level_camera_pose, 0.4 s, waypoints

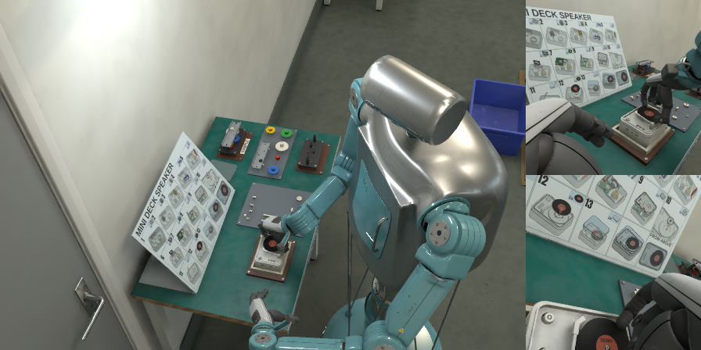R -56 1510 1049, -6 100 -5, -66 0 75, 32, tips 15 14 111, 16 79 111, 7 44 66. L -39 1428 786, 53 67 52, 70 0 -71, 96, tips 15 12 123, 21 -106 124, 4 -106 125. Base. Camera 2367, -4 75 66, 100 6 0
R486878512494600495434500575032t500500500i500500500m500500500 L490857446553567552570500429096t500500500i500500500m500500500 B500500500

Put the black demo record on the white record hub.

R486877512494600495434500575035t500497501i500503501m500499507
